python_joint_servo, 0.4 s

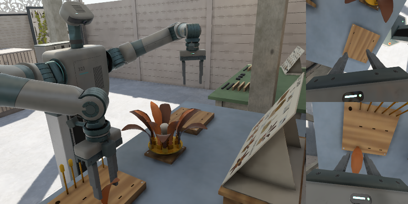R joints 116 56 -124 98 -77 76 37, 601 -410 126, 0 0 -100, 0 100 0, 54. L joints 121 56 -108 112 -72 91 -7, 536 326 246, 0 0 -100, -87 -50 0, 73. Torso joints 666. Base. Camera 1031 -770 578, -53 77 -34, 83 55 -5
right.servo_j([2.022, 0.979, -2.162, 1.715, -1.351, 1.333, 0.639])
right.gripper.move(0.054)
left.servo_j([2.105, 0.977, -1.878, 1.946, -1.253, 1.593, -0.124])
left.gripper.move(0.073)
torso.move(0.666)
base.move(0.000, 0.000, 0.000)

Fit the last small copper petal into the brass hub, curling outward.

right.servo_j([2.021, 0.978, -2.162, 1.716, -1.352, 1.330, 0.643])
right.gripper.move(0.014)
